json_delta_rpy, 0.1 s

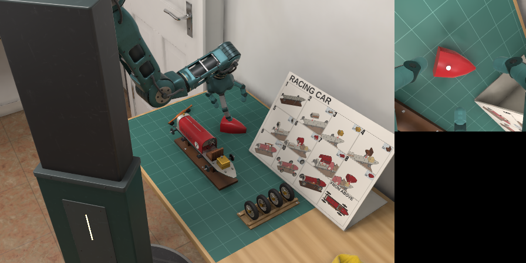R 435 -248 102, 14 -29 -95, -35 -91 22, 96, tips 0 -57 153, 49 28 153, -48 28 153. Base. Camera -812 -462 997, 76 20 -62, 25 -97 -2

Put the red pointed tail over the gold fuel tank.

{"arm": {"position": {"x": 4.3, "y": -2.8, "z": -5.4}, "rotation": {"roll": 4.5, "pitch": 1.4, "yaw": -6.3}}}
